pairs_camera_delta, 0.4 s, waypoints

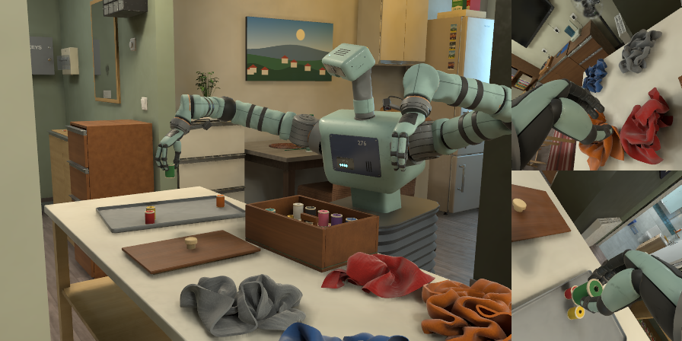R -261 -13 1562, -1 98 18, -66 12 -74, 22, tips 12 21 104, 18 55 106, 3 56 105. L 314 -13 1113, -1 98 17, 49 -15 86, 21, tips 12 -23 104, 18 -56 105, 3 -56 105. Base. Camera 442, 0 -98 -17

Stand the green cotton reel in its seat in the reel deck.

R: position x=+125 y=+12 z=-83 rotation rx=-0.1 ry=-20.6 rz=-4.1 grip=-15 thumb thumb_x=+2 thumb_y=+15 thumb_z=-4 index index_x=-1 index_y=-12 index_z=-4 middle middle_x=+1 middle_y=-3 middle_z=-1 | L: position x=+0 y=+0 z=+0 grip=+1 thumb thumb_x=+0 thumb_y=+0 thumb_z=+0 | base forward=+0 left=+0 turn_left=+0.0
